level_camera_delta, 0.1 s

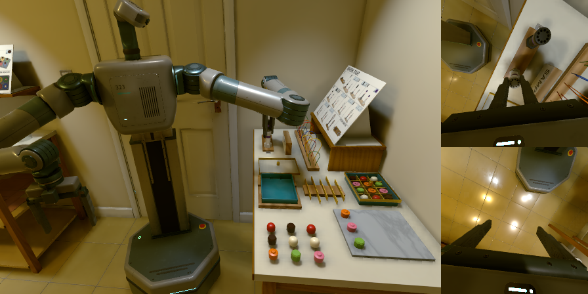R -516 557 602, 0 100 0, 98 0 18, 128. L 224 538 1216, -1 100 0, 87 1 49, 30. Base. Camera 635, -3 45 89, 100 6 0

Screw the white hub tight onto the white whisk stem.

R500500500500500500500 L500499499499500500515 B500500500
